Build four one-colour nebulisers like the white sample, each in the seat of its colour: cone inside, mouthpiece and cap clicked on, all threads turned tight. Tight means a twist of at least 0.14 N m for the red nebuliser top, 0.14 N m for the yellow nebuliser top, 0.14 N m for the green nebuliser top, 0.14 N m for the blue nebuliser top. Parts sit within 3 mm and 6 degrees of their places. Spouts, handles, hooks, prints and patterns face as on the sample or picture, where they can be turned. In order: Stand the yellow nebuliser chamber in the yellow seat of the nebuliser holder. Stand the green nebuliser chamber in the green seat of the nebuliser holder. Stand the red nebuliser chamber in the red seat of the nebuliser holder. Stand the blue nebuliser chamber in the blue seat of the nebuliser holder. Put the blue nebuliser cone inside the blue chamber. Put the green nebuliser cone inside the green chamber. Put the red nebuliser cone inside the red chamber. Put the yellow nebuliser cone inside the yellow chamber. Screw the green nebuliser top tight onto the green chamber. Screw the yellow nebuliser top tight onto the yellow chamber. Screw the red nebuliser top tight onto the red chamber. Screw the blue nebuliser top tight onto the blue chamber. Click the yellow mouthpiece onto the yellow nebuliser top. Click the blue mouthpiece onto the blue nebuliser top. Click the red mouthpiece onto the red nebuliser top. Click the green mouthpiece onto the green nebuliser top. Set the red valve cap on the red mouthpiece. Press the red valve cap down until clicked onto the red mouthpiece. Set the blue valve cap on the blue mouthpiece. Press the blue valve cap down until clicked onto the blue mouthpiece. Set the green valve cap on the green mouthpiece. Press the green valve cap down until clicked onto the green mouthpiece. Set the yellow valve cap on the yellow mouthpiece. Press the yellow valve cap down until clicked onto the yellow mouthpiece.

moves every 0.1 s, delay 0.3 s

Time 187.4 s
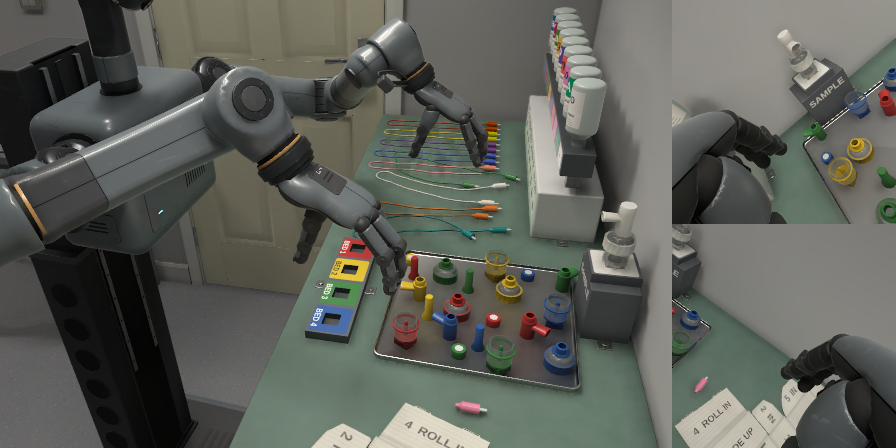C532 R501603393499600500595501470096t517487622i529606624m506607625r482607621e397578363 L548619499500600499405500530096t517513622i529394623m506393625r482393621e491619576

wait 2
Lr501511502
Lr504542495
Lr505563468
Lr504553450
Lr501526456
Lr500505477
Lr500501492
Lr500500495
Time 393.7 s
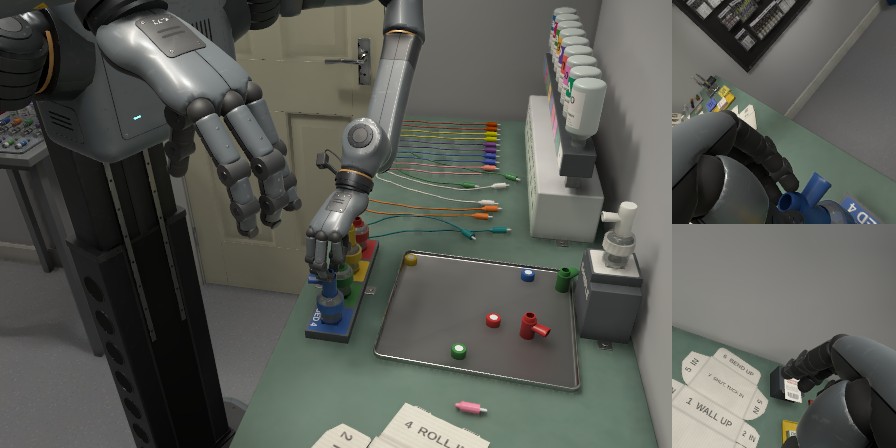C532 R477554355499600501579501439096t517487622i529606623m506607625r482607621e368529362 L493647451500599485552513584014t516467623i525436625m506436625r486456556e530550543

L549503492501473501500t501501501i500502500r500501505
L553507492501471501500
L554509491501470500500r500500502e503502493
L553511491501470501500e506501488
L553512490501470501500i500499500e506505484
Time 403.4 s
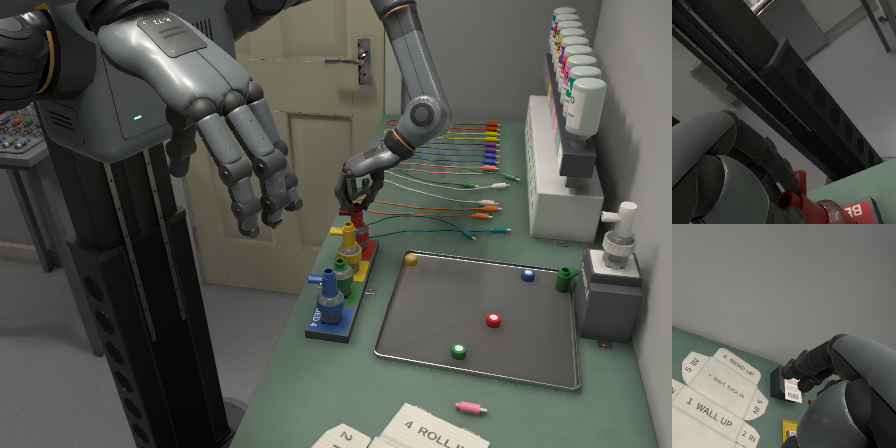C532 R477554355499600501579501439096t517487622i529606624m506607625r482607621e369529362 L507648505488599493599513505013t517465622i525436625m506436626r486457556e515545565

L512489496501478499500t500506501r500501505
L521492492500472499500r500501506
L527496490500467500500
L530499488500465500500r500501504
L531502488500464499500
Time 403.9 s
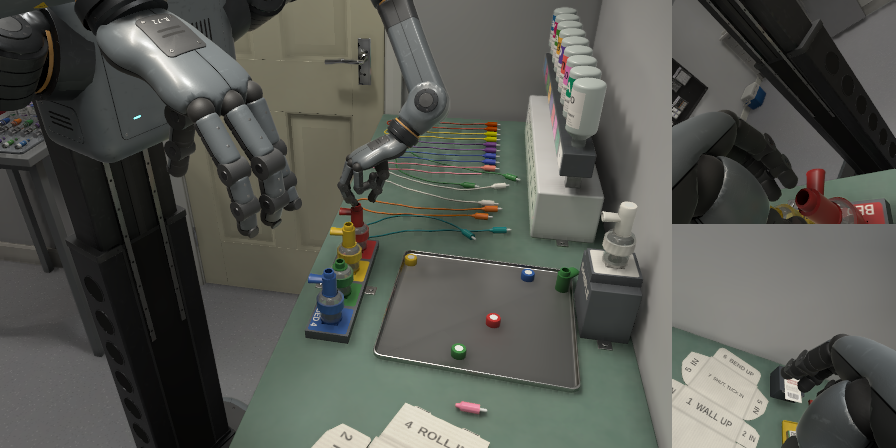C532 R477554355499600501579501439096t517487622i529606623m506607625r482607621e369529362 L511643504490599491595512530024t517473623i525432624m506432625r487458561e513540567

L531503487500463499500
L530504487500463500500r500500501
L530504488500464500500
L531505487500464499500
L529505488501465499500
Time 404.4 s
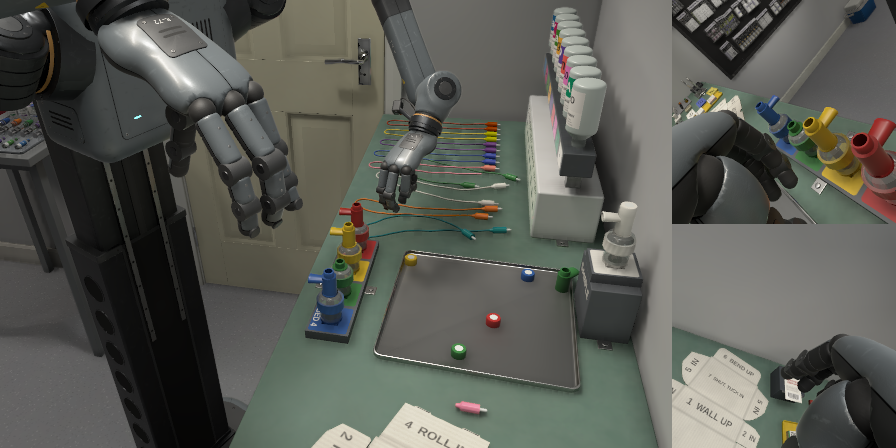C532 R477554355499600501579501439096t517487622i529606623m506607625r482607621e369529362 L527643497497599487555512583025t517474623i525432624m506432625r487459566e509535569

L520504492501475499500
L511503496500486499500
L508501496500491499500
L506501496500492500500
L507501496500492500500
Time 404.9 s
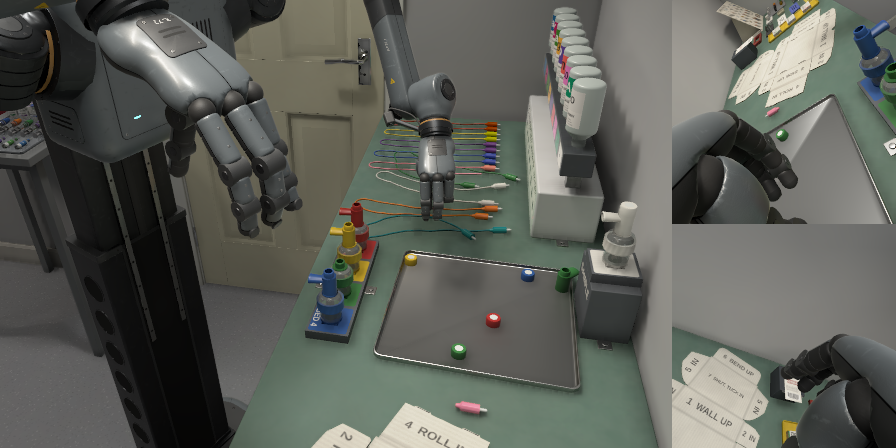C532 R477554355499600501579501439096t517487622i529606623m506607625r482607621e369529362 L542645493503599489502511599025t517474623i525432624m506432625r487459567e508535570

L507501496500492499500
L507502496500492499500
L507503496500493500500e497508506
L506502496500493500500e493514510
L507502496500491500500e486526516
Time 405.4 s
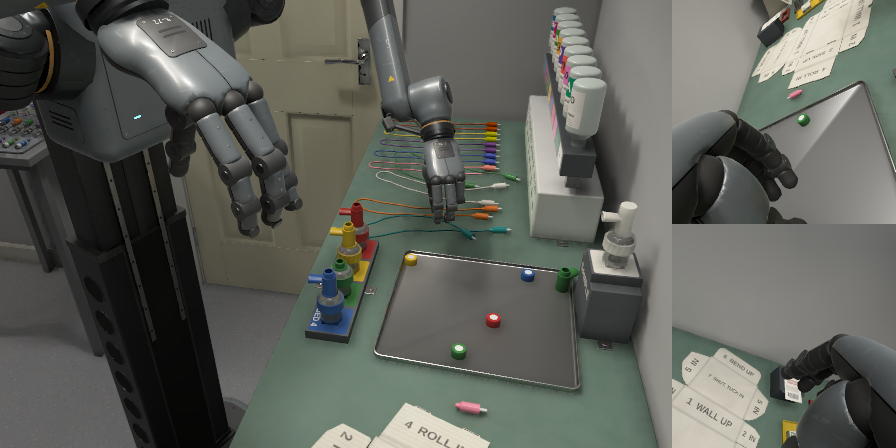C532 R477554355499600501579501439096t517487622i529606623m506607625r482607621e369529362 L546646491505599489485512598025t517474623i525432624m506432625r487459567e508536570

L509501497500489500500e481534519
L512500498501487500500e482534516
L513500498501487500500
L512501496500488499500
L511502495500488499500
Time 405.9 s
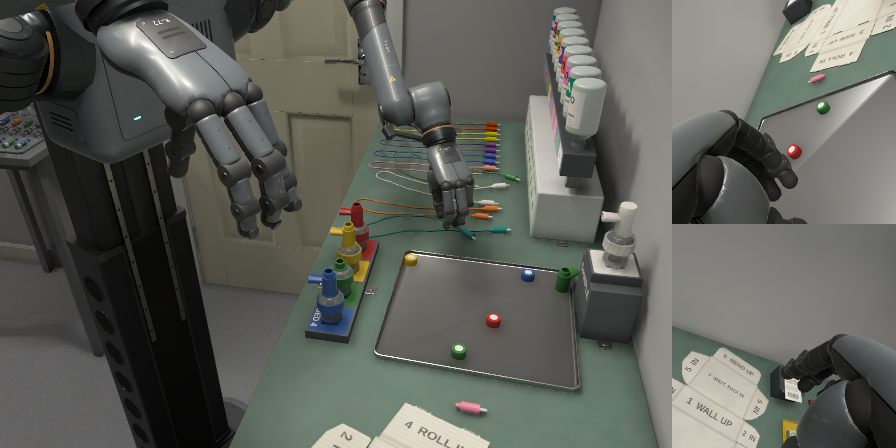C532 R476554355499600501579501439096t517487622i529606624m506607625r482607621e369529362 L550647490506599491467511594025t517474623i525432624m506432624r487459567e501549577

L517504493500480500500e479552502
L525505489500470500500e474572491
L530506487500465500500e476578478
L531507486500464500500e484569466
L531508485500463500500e493559457
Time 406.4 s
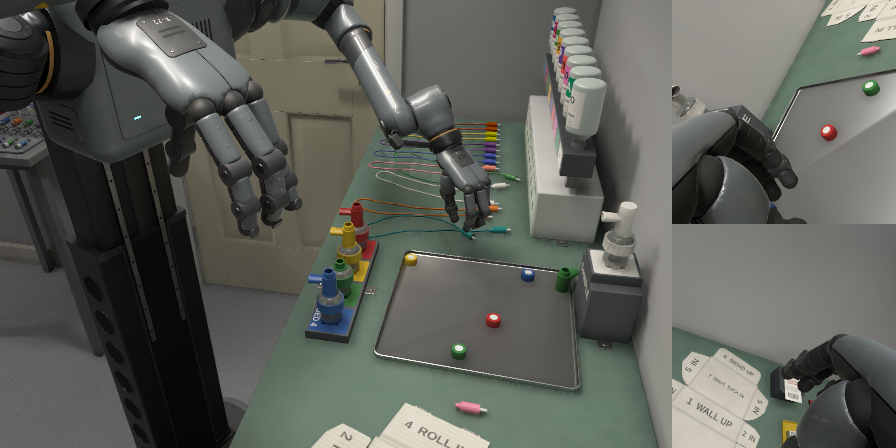C532 R477554355499600501579501439096t517487622i529606623m506607625r482607621e369529362 L559649487508599494435510576025t517474623i525432624m506432624r487459567e491575578

L530507485500464500500e501547452
L530507485500464500500e507539447
L531507485500464499500e512530444
L531508485500464499500e516521441
L531508486500464500500e520513439
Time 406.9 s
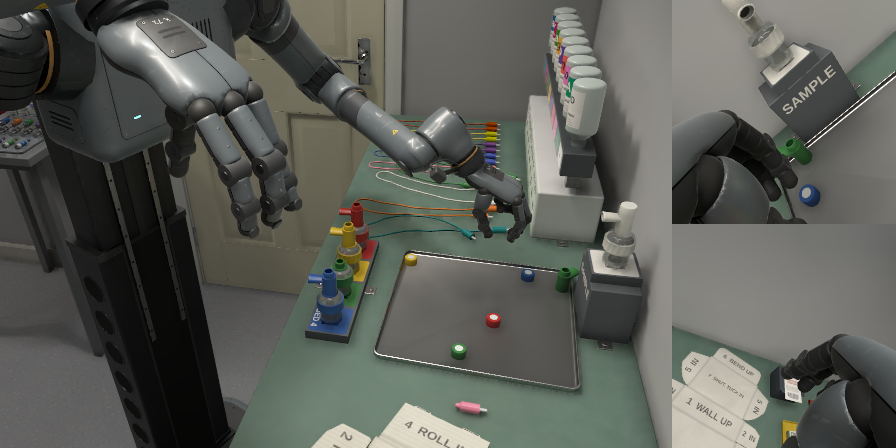C532 R477554355499600501579501439096t517487622i529606624m506607625r482607621e369529362 L576653481508600499402508517025t517474623i525432624m506432624r487459567e489605555

L531508486500464500500e523505437
L531508485500464499500e525496435
L529507486500466499500e526487437
L526507488500470499500e526481441
L521506492500476499500
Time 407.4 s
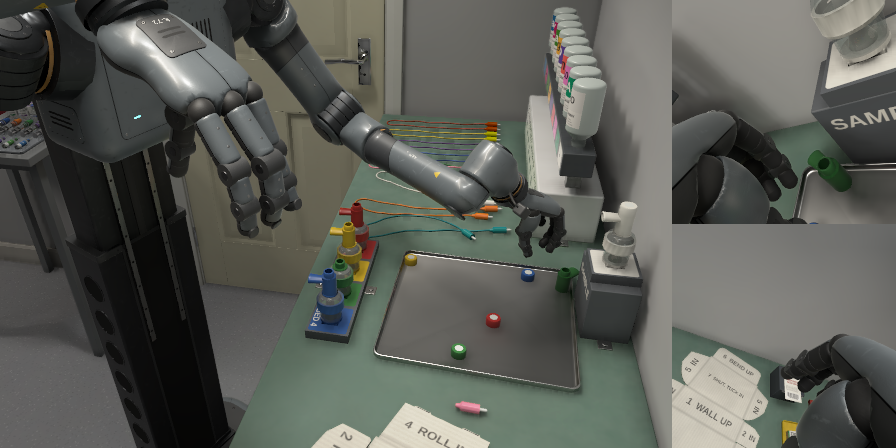C532 R477554355499600500579501439096t517487622i529606624m506607625r482607621e368529362 L592658475505600503413506451025t517474623i525432624m506432624r487459567e500611522

L515505494500482499500
L508502497500490500500
hold
L501499501
L501499501500500499500
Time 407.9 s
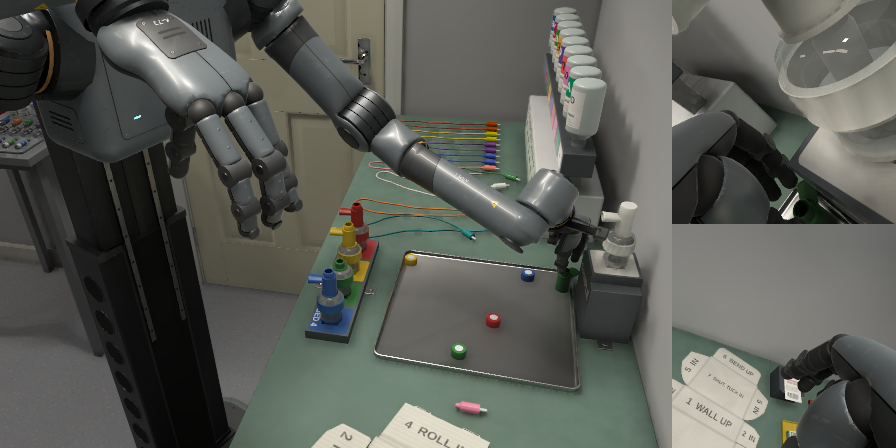C532 R477555355499600501579501439096t517487622i529606623m506607625r482607621e368529362 L602662470503600505439506421025t517474623i525432624m506432624r487459567e511601499

hold
L500501500
L500506500
L500512501
L500511501
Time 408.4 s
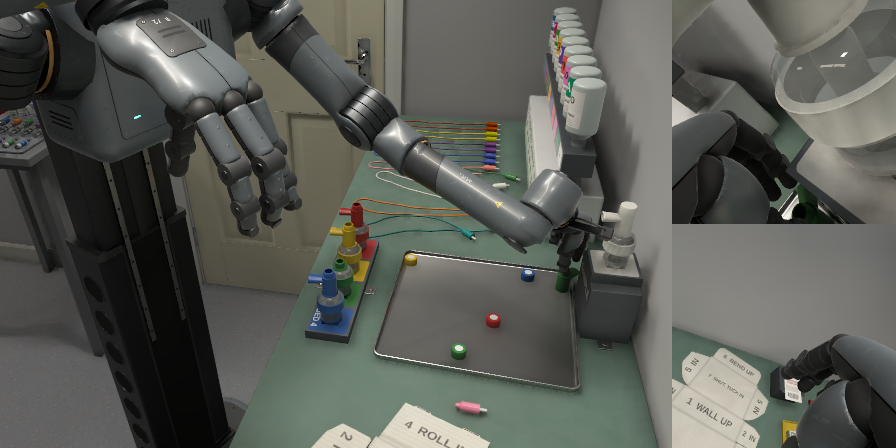C532 R477554355499600501579501439096t517487622i529606623m506607625r482607621e368529362 L602662471504600505440507420025t517474623i525432624m506432624r487459567e511601499

L500508500
L500505500
hold
hold
hold
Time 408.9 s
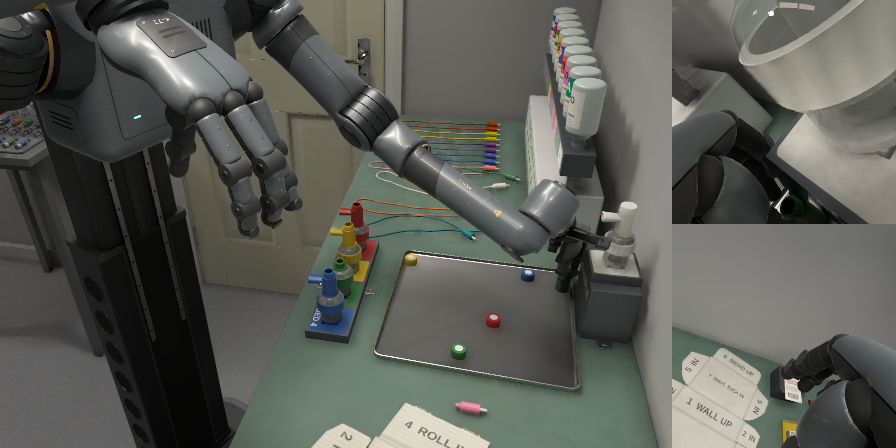C532 R477554355499600501579501439096t517487622i529606623m506607625r482607621e369529362 L602667471504600505440507420025t517474623i525432624m506432624r487459567e511600497

Lt500496500i500503500m500504500
Lt500495500i500504500m500505500
Lm500505500
Lt500496500i500504500m500505500
Lt500496500i500504500m500505500
Li500504500m500505500
Lt500501500i500504500m500500499
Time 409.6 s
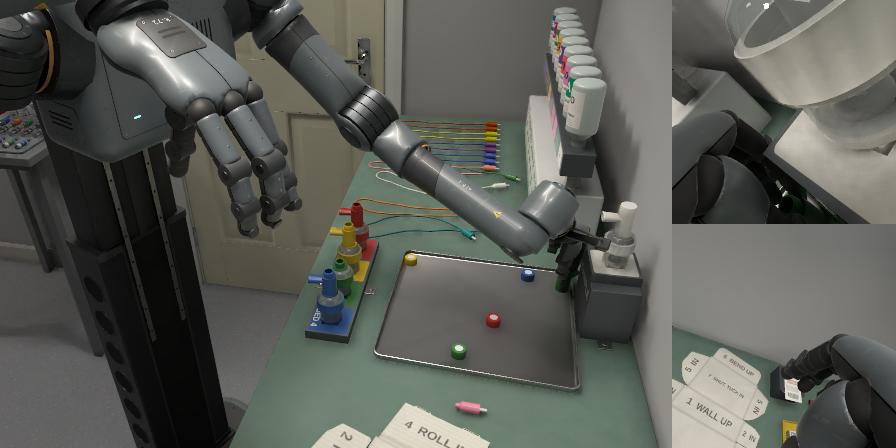C532 R477554355499600501579501439096t517487622i529606624m506607625r482607621e368529362 L602667471504600505440507421016t517469623i525436624m506437625r487459567e511600497

Lt500496499i500501500m500502499
Lt501484495i500506498m500508496r500500498
Lt502475491i499509496m500512495r500500497
L500499500
L500497500t503478492i499510496m500513494r500500497
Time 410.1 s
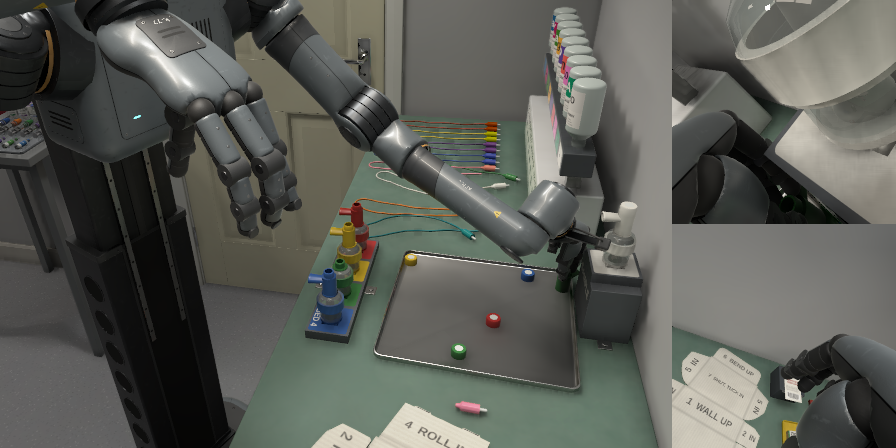C532 R477554355499600501579501439096t517487622i529606623m506607625r482607621e368529362 L602667471504600505440507421013t517469624i525440625m506439625r487459567e511600497

L499494500500503500500r500500497
L498490500500509500500t503480493
L493488501500516500500r500500497
L483488501500524500500
L474489502500530500500t504477491i499512496m500516493r500500497
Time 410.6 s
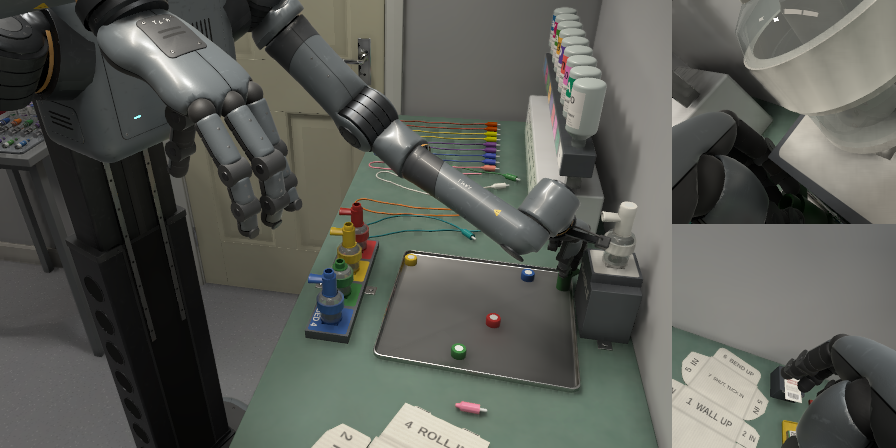C532 R477555355499600501579501439096t517487622i529606623m506607625r482607621e368529362 L602665470504600505437507423010t517465623i525439624m506439625r487459562e510602501

L468489502500534500500t504474489i499513495m500517492r500499497e476516558
L466490501500536501500t505471487i499515495m500518491e479508558
L466491500500537501500i499515494m500518490
L467491500499537500500r500499499
L467492501499537500500
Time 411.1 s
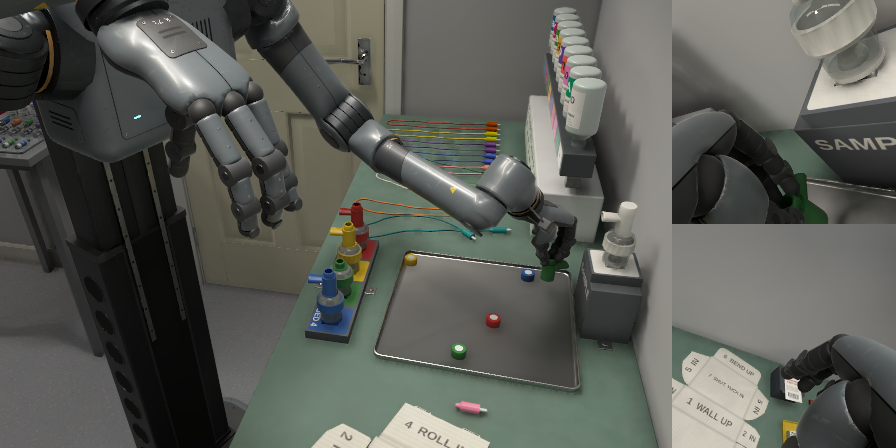C532 R477554355499600501579501439096t517487622i529606623m506607625r482607621e369529362 L592659471507600503410508458009t517465623i525440624m506439626r487459558e500611522

L466492501500536501500
L466492500500536501500e498474545
L466493500499537501500e504467544
L467493501499537501500
L468493501500536501500
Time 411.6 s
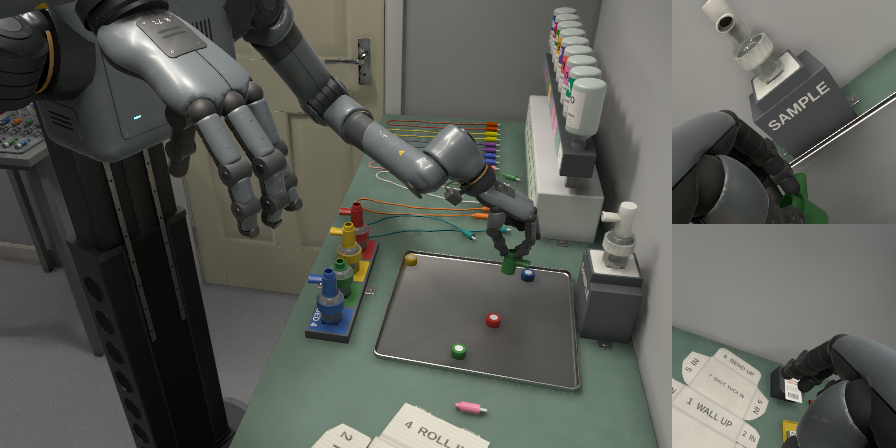C532 R477554355499600501579501439096t517487622i529606624m506607625r482607621e369529362 L572653471508600498406508532009t517465623i525440624m506439626r486458556e490604555

L468493501500536501500
L467493500499537501500
L467493500499537501500
L468493501500536501500
L470493502500536501500
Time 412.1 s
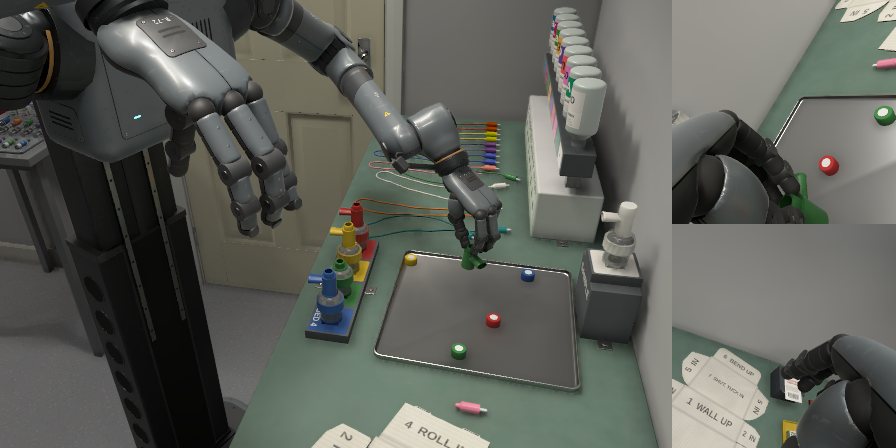C532 R477554355499600501579501439096t517487622i529606623m506607625r482607621e369529362 L553650470505600494449508586009t517465623i525440624m506439626r486458556e498580571

L470493502500536501500e521465489
L469492501500536501500e510491492
L466492500500537501500e507504492
L467492499500537501500
L468493499500537501500
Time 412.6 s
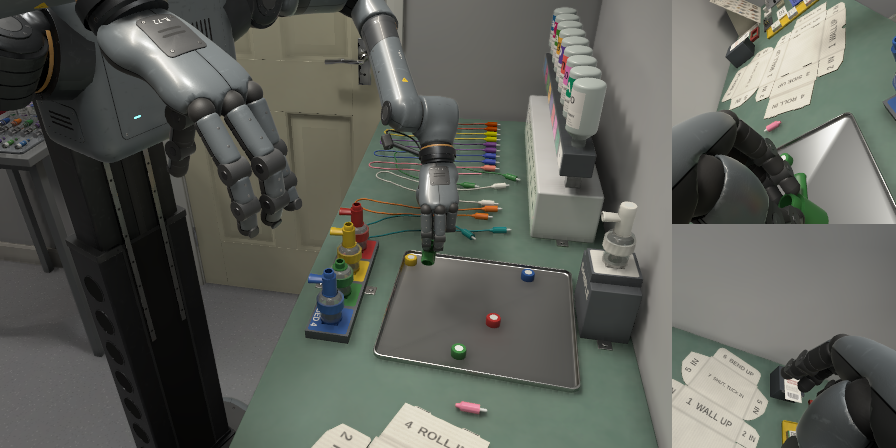C532 R477554355499600501579501439096t517487622i529606624m506607625r482607621e368529362 L534646470500600493515507599009t517465623i525440624m506439626r486458556e510558569

L468495499500537501500
L468495499500536501500
L468495499501536501500
L468496500501535500500
L471498499500533500500t504472488m500519489
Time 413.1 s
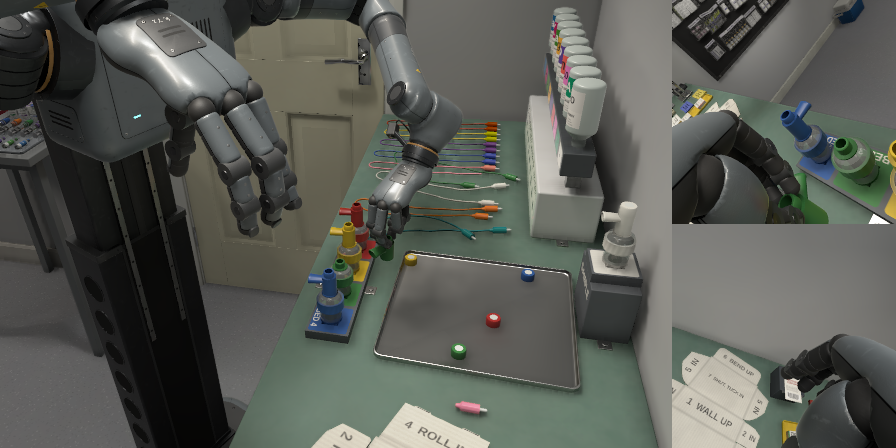C532 R477554355499600501579501439096t517487622i529606624m506607625r482607621e368529362 L517644469496600494571507570009t517465623i525440624m506439626r486458556e513564565

L475500499500528501500
L482503499501521500500
L489503500501514500500t504474489i499514495
L495502500t503481493i499510496m500515492
hold
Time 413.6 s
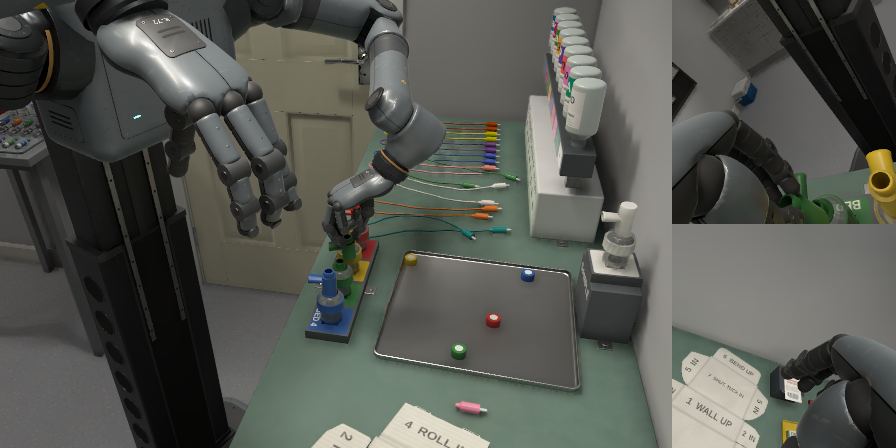C532 R477554355499600501579501439096t517487622i529606623m506607625r482607621e368529362 L499642469493600498599507512009t517465623i525440624m506439626r486458556e519575553

L500500501500500500500
hold
L501500501498500502500
L502502501494502505500
L503504502493503507500
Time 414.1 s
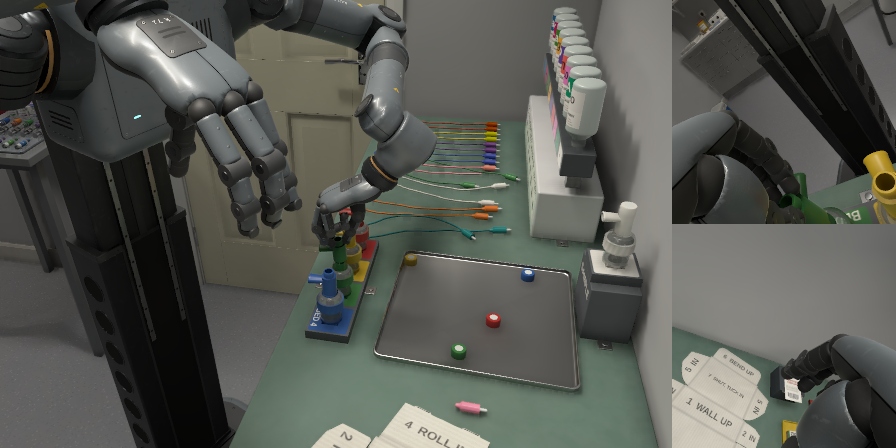C532 R477554355499600501579501439096t517487622i529606623m506607625r482607621e368529362 L497643469493600499600507503009t517465623i525439624m506439625r486458556e519576552

L502505501
L500506500
L500505500
L500505500500500500500
L500505501t503478491i499512496m500516491
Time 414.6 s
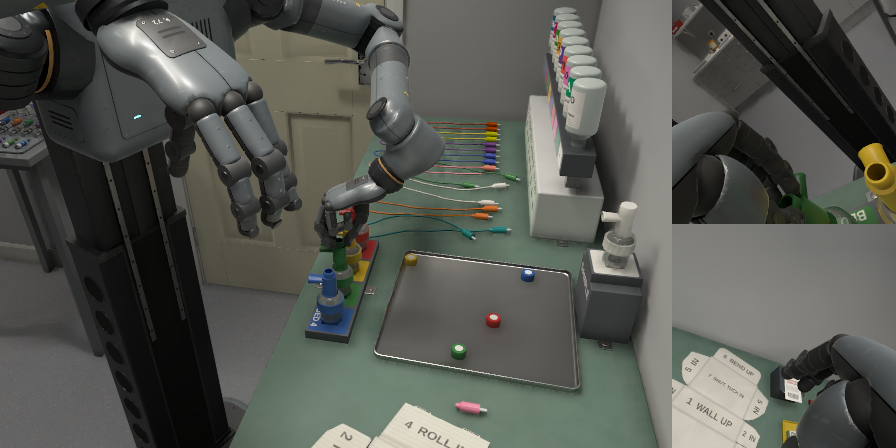C532 R477554355499600501579501439096t517487622i529606623m506607625r482607621e368529362 L498645469486599492599514499009t517465623i525439624m506439625r486458556e518577553

L500504501500500500500t504475490i499513495m500518490
L500500500t504472488i499515494m500519489
hold
hold
hold
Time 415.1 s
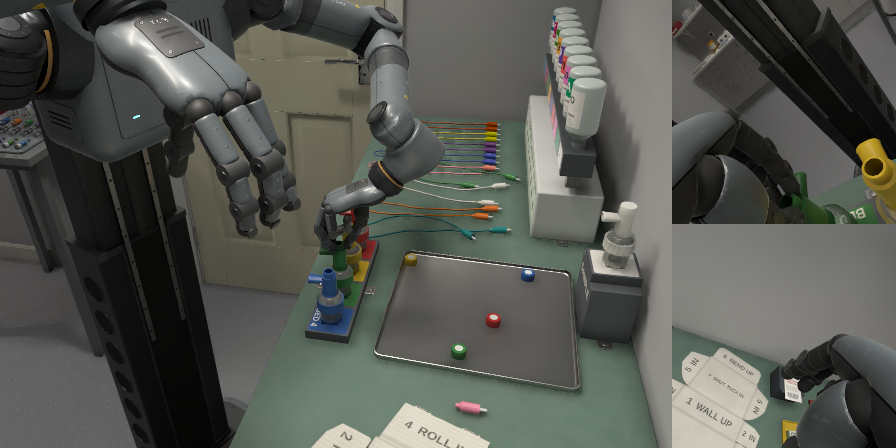C532 R476554355500600501579501439096t517487622i529606623m506607625r482607621e368529362 L498646469486599491599514499009t517465623i525439624m506440625r486458556e518577553

hold
hold
L500502501
L500505501
L500508501
L500509501
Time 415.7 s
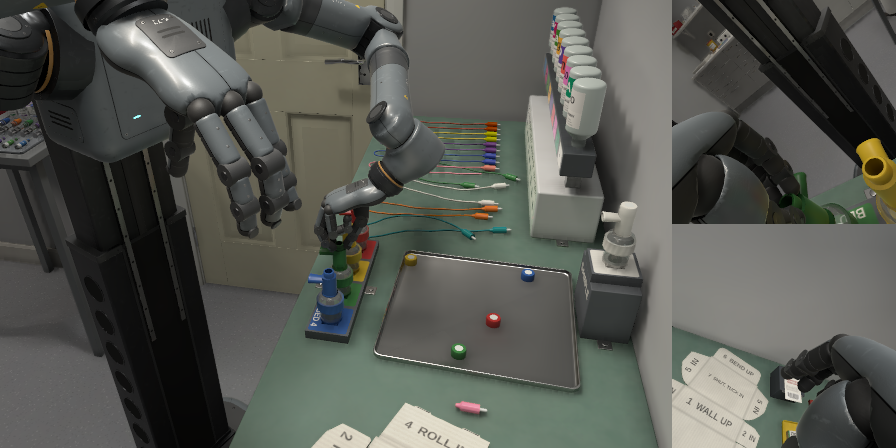C532 R477554355499600501579501439096t517487622i529606624m506607625r482607621e368529362 L498646469486599491599514499009t517465623i525440624m506440625r486458556e518577553

L501511501
L501512501t504471487m500517492
L501512502
L500510501
L500511501
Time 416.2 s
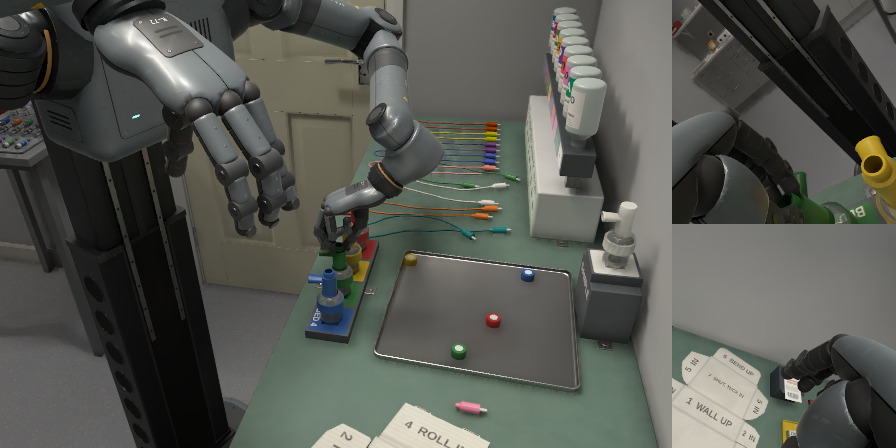C532 R476554355500600501579501439096t517487622i529606623m506607625r482607621e368529362 L498647469486599491599514499009t517465623i525439624m506439625r486458556e517578553

hold
hold
hold
L500507501t503479491i499512496m500514493
L500503501t501493498i500504499m500505498
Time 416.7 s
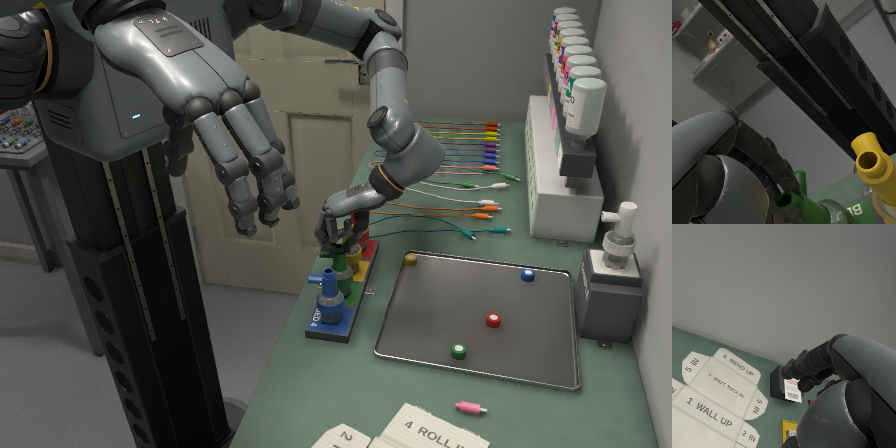C532 R476554355500600501579501439096t517487622i529606623m506607625r482607621e368529362 L498648469486599491599514499008t517464622i525439624m506439626r486458556e517578553

L500501500t500501500i500499500m500499500
L500499500t500501500i500499500
L500498500t500502500i500499500m500498500
L500495500500499500500t500502500i500498500m500497500
L503486499500495499500t500506500i501495500m500493499r500501502
L510479497501489499500t500511501i501490500m500491499r500501505
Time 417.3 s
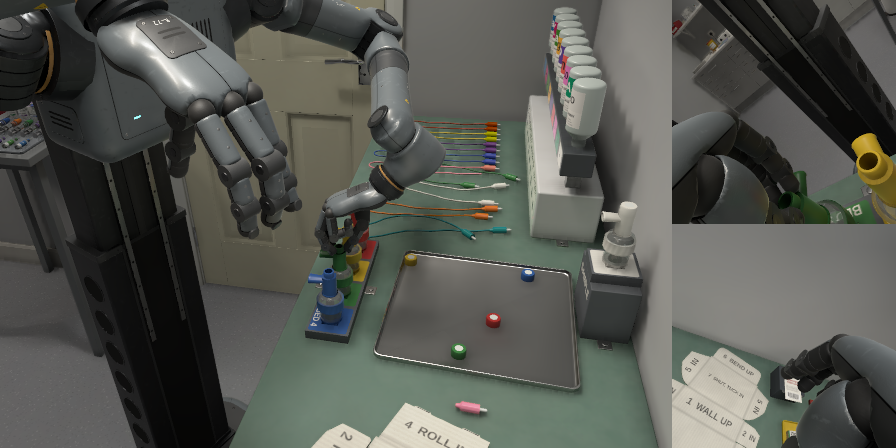C532 R477554355499600501579501439096t517487622i529606624m506607625r482607621e368529362 L498648469486599491599514499012t517466623i525437624m506437626r486458556e517578553

L526485491501484498500i501493500r500501505
L541496486502480498500i500497500r500501506
L547507483502478498500t500503500m500499500r500501505
L547514483502478498500r500501504
L546519484502478497500m500501500r500500503
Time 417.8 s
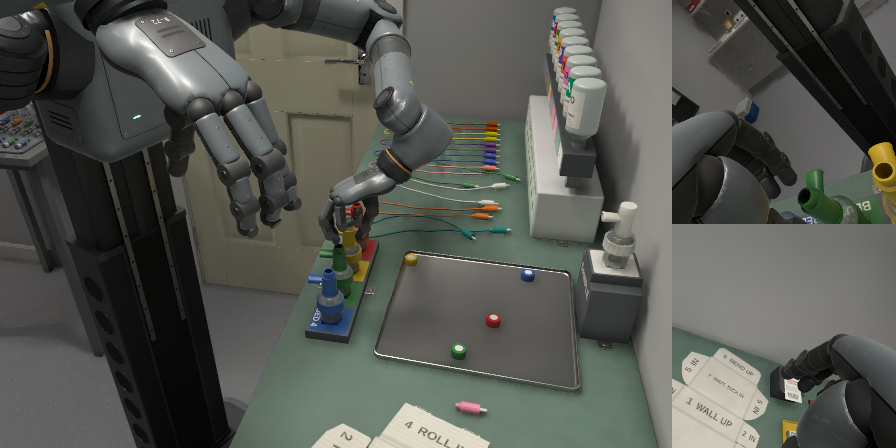C532 R476554355500600501579501439096t517487622i529606623m506607625r482607621e368529362 L506641466490599490598512518032t517476623i526428624m506428625r487459561e518574555

L545521484502478497500
L544522484502478498500e504509485
L544523484502478498500
L544525485503478498500
L544526485503478498500
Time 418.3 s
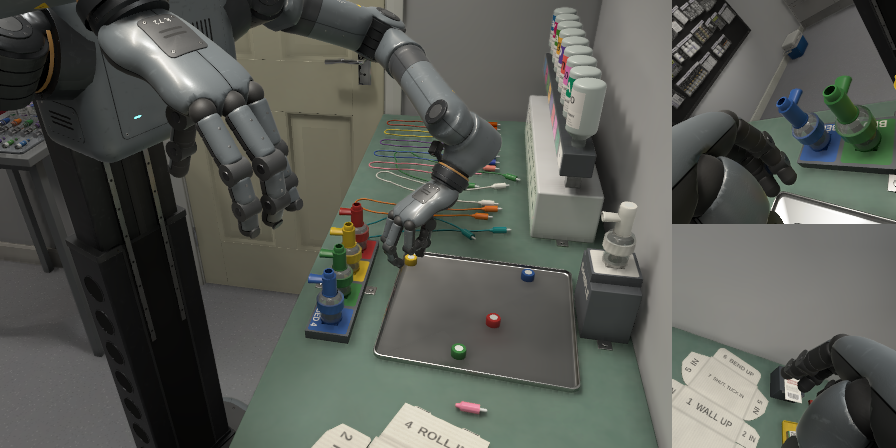C532 R477554355499600501579501439096t517487622i529606623m506607625r482607621e368529362 L530648459496600492584508553033t517478623i526428624m506428625r487460566e519578550

L543526484503478498500
L540527485503479499500
L531523488502483499500
L521518492501488499500
L511510496501494498500
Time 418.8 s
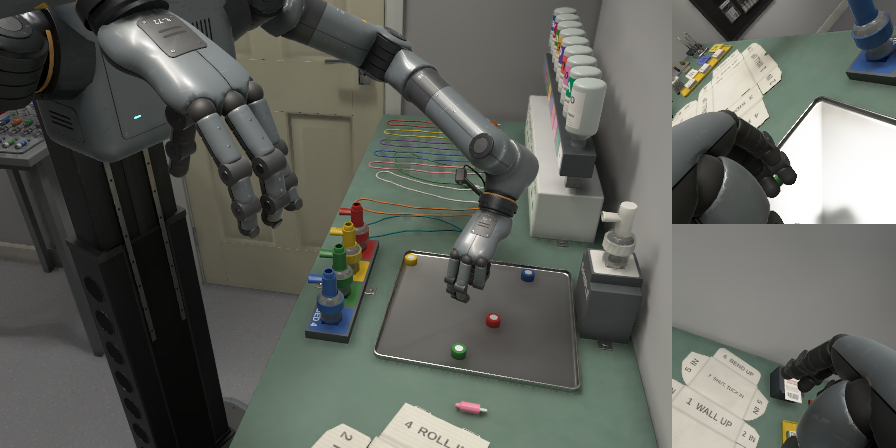C532 R477554355499600501579501439096t517487622i529606623m506607625r482607621e368529362 L554661452499600497555503583033t517478623i526429624m506428625r487459567e521585539

hold
hold
L499501501500500500500
hold
hold
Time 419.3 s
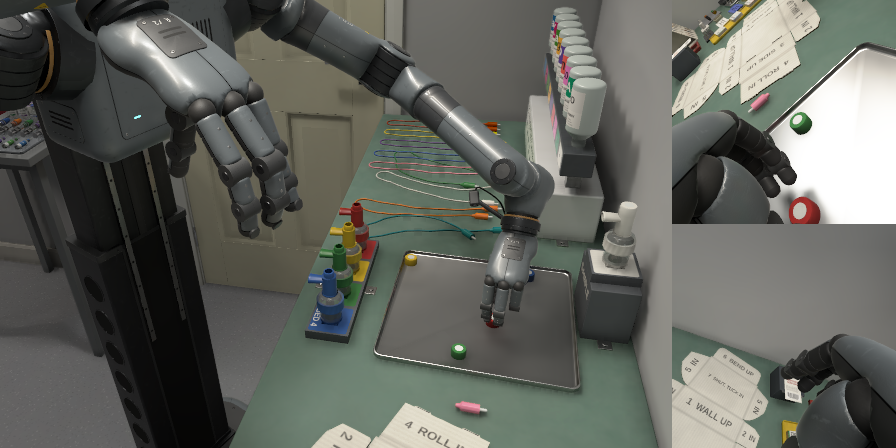C532 R477554355499600501579501439096t517487622i529606623m506607625r482607621e368529362 L565669448500600499538501592033t517478623i526429624m506428625r487459567e522588531

L500507500
L500513500
L499512500
L500507500
L500504500
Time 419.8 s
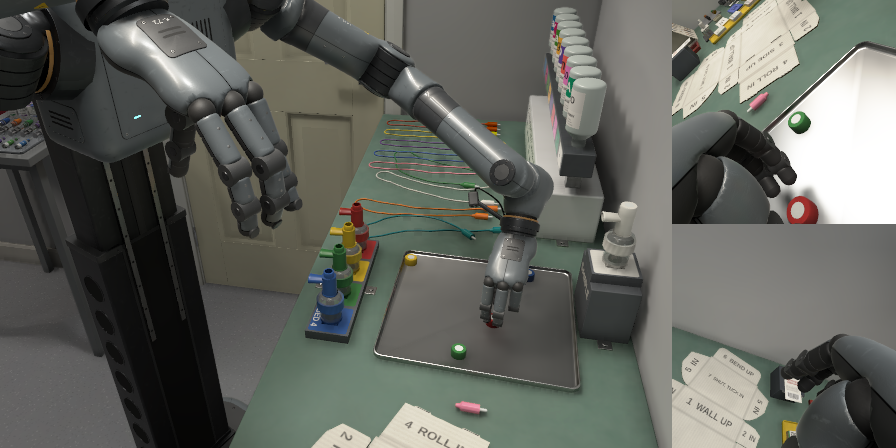C532 R477554355499600501579501439096t517487622i529606624m506607625r482607621e368529362 L564671448500600499538501592033t517478623i526429624m506428625r487459567e521590529

hold
hold
hold
Lt500496500i500504500m500506499
hold
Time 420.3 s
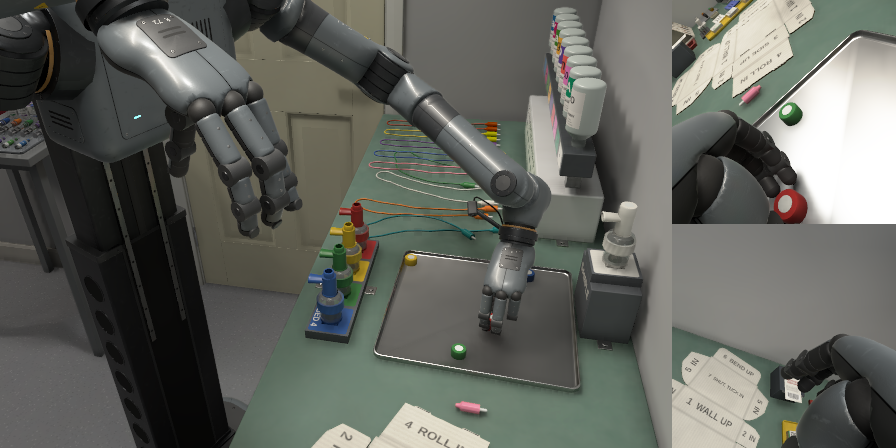C532 R477554355499600501579501439096t517487622i529606623m506607625r482607621e368529362 L564674448500600499538501592033t517478623i526429624m506428625r487459567e521590528

Lt500496500i500504500m500505500
Lt500496500i500504500m500504500
Li500504500m500504500
Lt500497500i500504500m500505500
Lt500501500i500505500m500499500
Lt500498500i500501500m500501500
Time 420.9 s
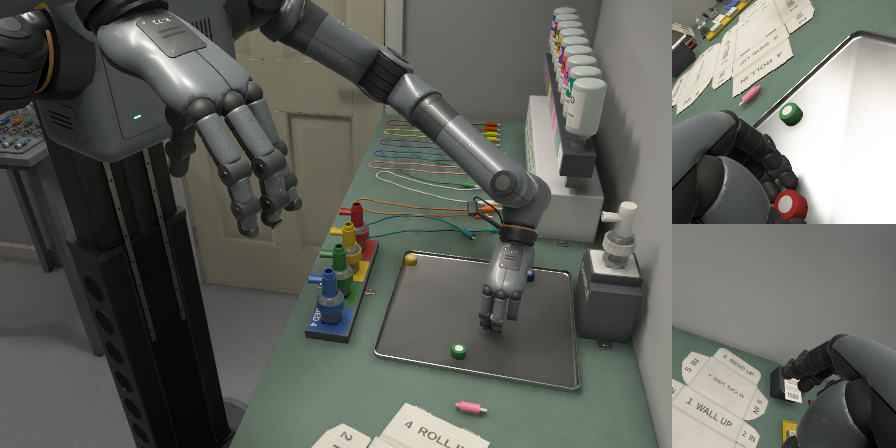C532 R477554355499600501579501439096t517487622i529606623m506607625r482607621e368529362 L564674448500600499538501592022t517473623i525434625m506435625r487459567e521590528

Lt501492498i500502499m500503498r500500498
Lt501489497m500505498r500500497
L500499500t501492498m500503499
L500496500t501492498i500504499m500504499r500500497
L499490501r500500497
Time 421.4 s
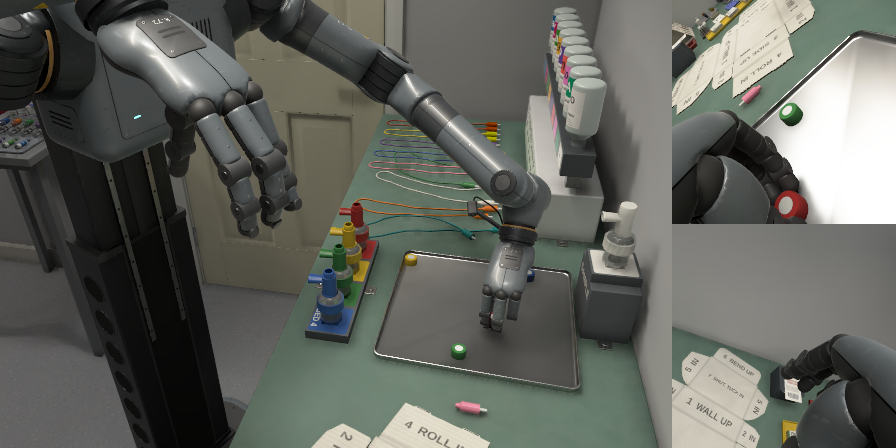C532 R477554355499600501579501439096t517487622i529606623m506607625r482607621e368529362 L564674448500600499538501592019t517472623i525436624m506437624r487459565e521590528

L497483504500501500500
L490478511500503500500r500500497
L481475520500505500500e500483534
L473474529500505500500e497479542
L468476534500506501500t500491498i500506499m500505498r500499497e493477544
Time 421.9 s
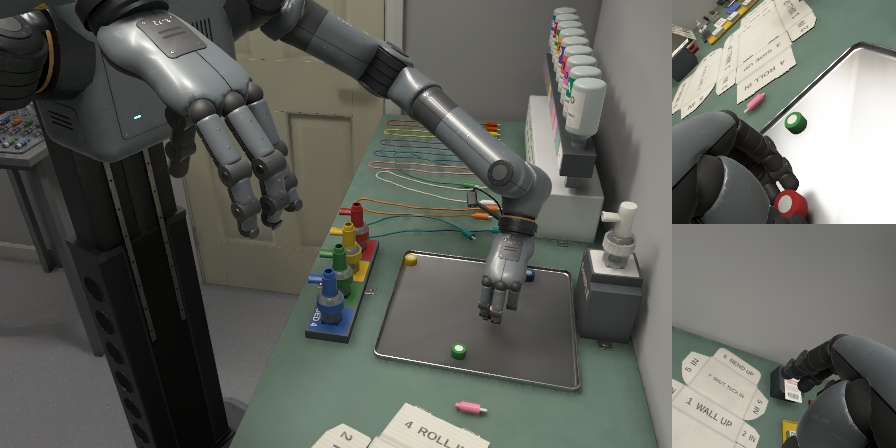C532 R477555355499600501579501439096t517487622i529606624m506607625r482607621e368529362 L563669449500600499539501592018t517471623i525436624m506437625r487459561e521589531

L465478537500506501500t501489497m500506497
L464479537500506501500i500506498
L464481537500506501500t501488497m500506498r500499499
L464482538500506501500
L464483539500506501500r500499499
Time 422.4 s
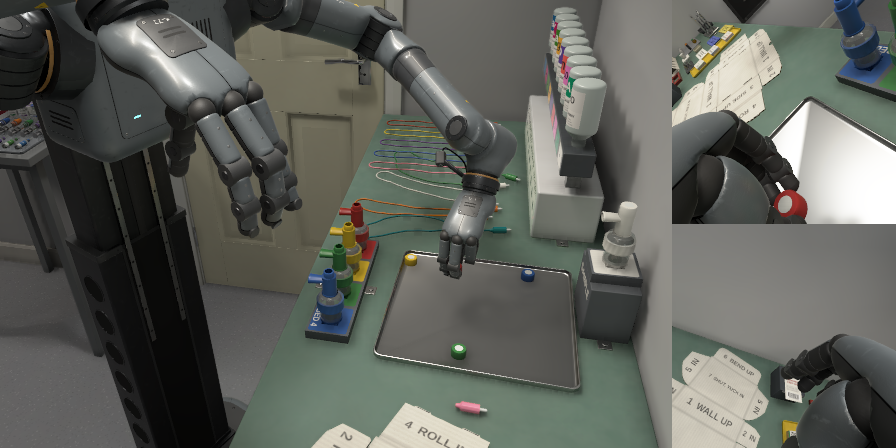C532 R477554355499600501579501439096t517487622i529606624m506607625r482607621e369529362 L545655468501600499550500587018t517471623i525436625m506437624r487458557e516574558

L464484539500506501500
Re500500500 L464486539500506501500e490442514
L463487538500506501500
L465489537501506500500
L467492534501506500500
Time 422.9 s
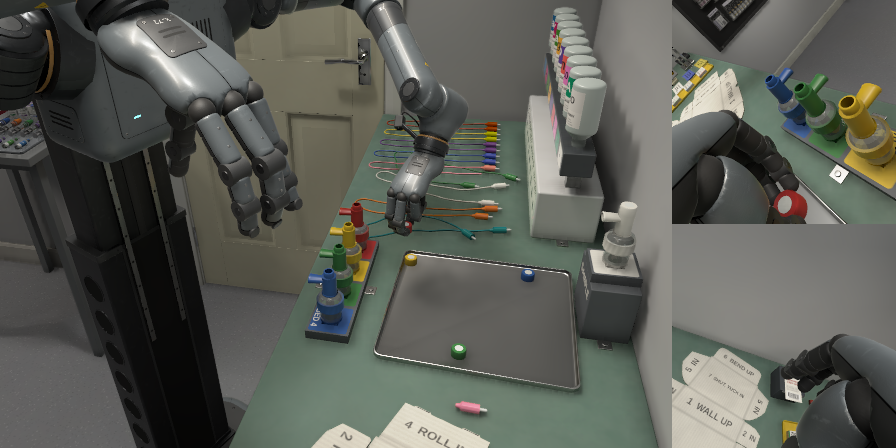C532 R477554355499600501579501439096t517487622i529606623m506607625r482607621e369529362 L526646486501600499558501581018t516471623i525436624m506437624r486457556e509555571

L474495528500505501500
L481500521500503501500
L489503513500502501500
hold
hold
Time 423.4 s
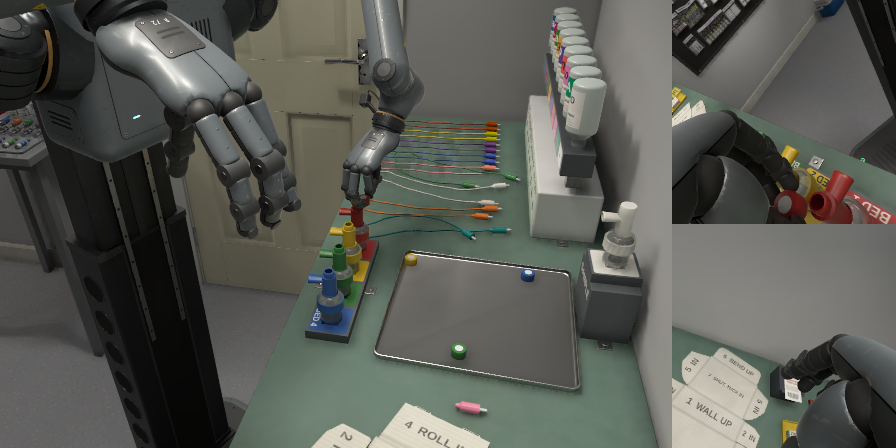C532 R476555355499600501579501439096t517487622i529606623m506607625r482607621e368529362 L508642503501600499566500575018t516471623i525436624m506437624r486457556e507522565

hold
hold
L499501500
L499503501498500500500
L499504501
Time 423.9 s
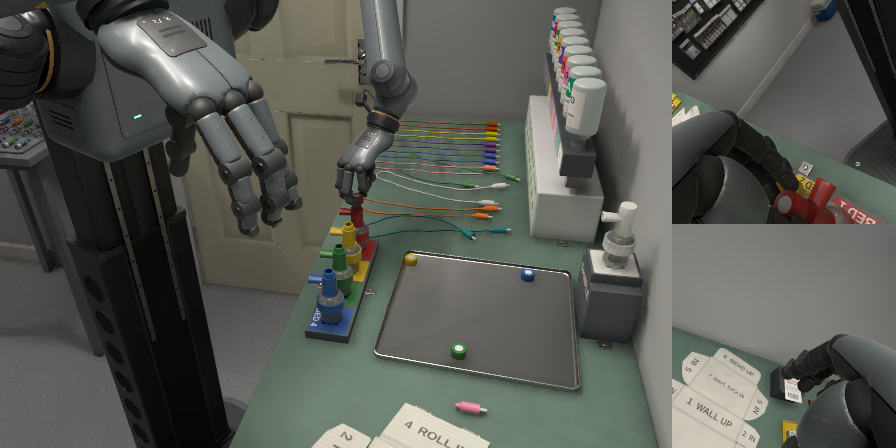C532 R477554355499600501579501439096t517487622i529606623m506607625r482607621e368529362 L506643505500600499567501574018t516471623i525436624m506437624r486457556e507520564

L500505501
L500506500
L500506500
L500505500
L500503500
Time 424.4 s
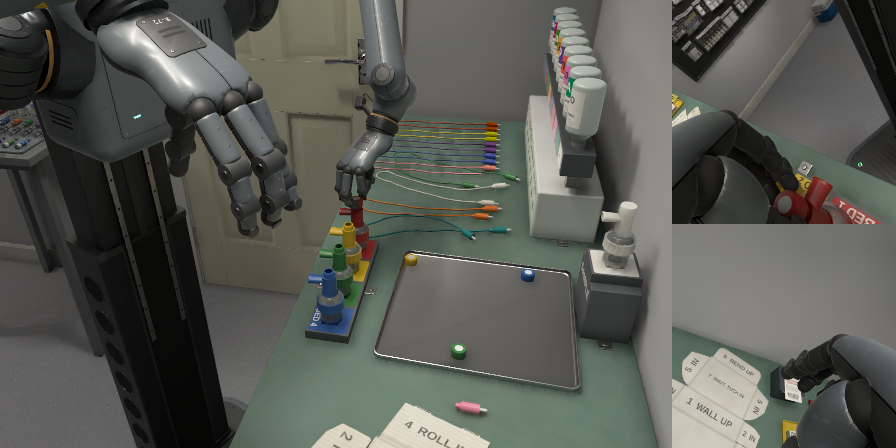C532 R477554355499600501579501439096t517487622i529606624m506607625r482607621e368529362 L506645506500600497567502574018t516471623i525436624m506437624r486457556e507523566

L500501500499500499500
Lt502490498
L500500500500500500500t503488497
hold
Lt502490498i500504499m500505498
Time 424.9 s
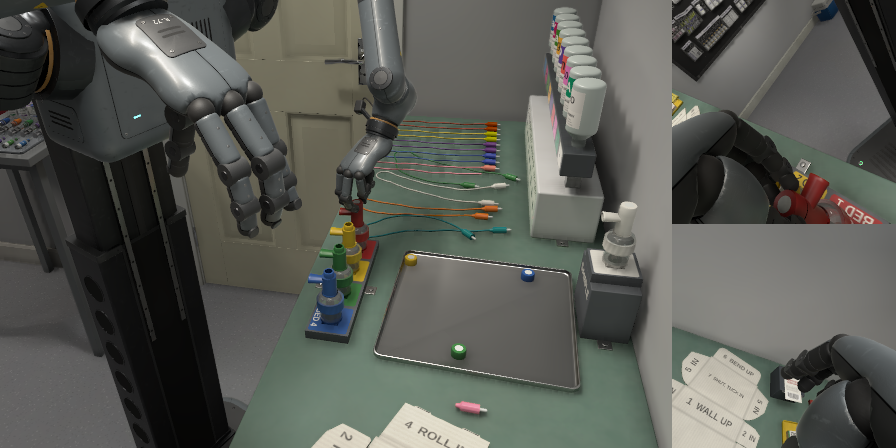C532 R477554355499600501579501439096t517487622i529606623m506607625r482607621e368529362 L506647505501600496567502574018t516471623i525437624m506437624r486457556e507525567

Lt501494499i500503500m500503499
Lt500498500i500501500m500501500
Lt500501500i500500499m500499500
Li500499500m500499500
Lt500501500i500498500m500498500
Lt500502500i500497500m500497500
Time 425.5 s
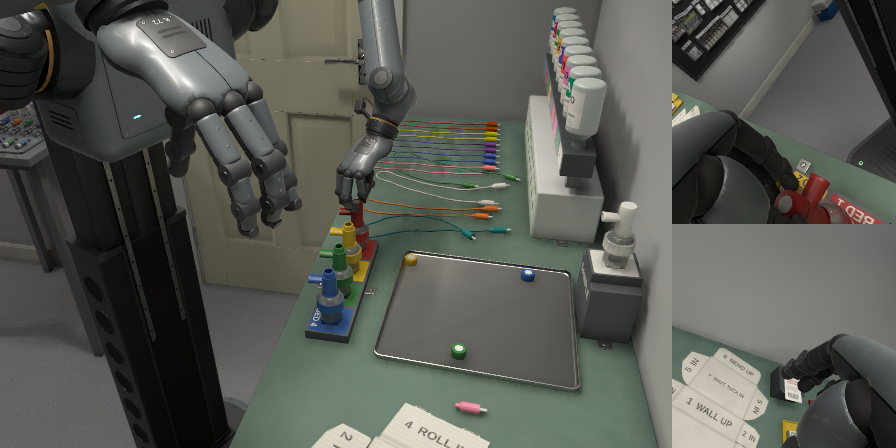C532 R477554355499600501579501439096t517487622i529606624m506607625r482607621e368529362 L506647505501600497567502574019t517472624i525436625m506437624r486457556e507525567

Lt500505500i500496500m500494500r500500501
Lt500504500i500496500r500501505
Lm500496500
Li500498500r500501505
Lr500501505
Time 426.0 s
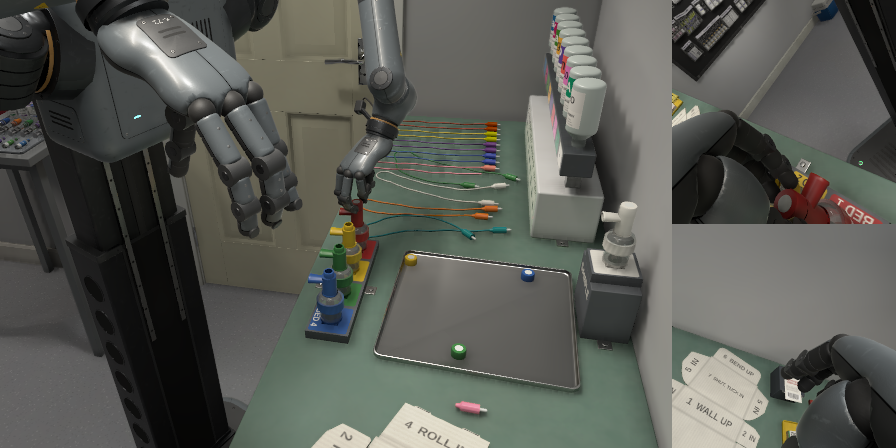C532 R477554355499600501579501439096t517487622i529606623m506607625r482607621e368529362 L506647506501600497567502574027t517476624i525432624m506432625r486457557e507525567

L500499500r500501505
L500497500r500501504
L500494500
L500490500
L500490500
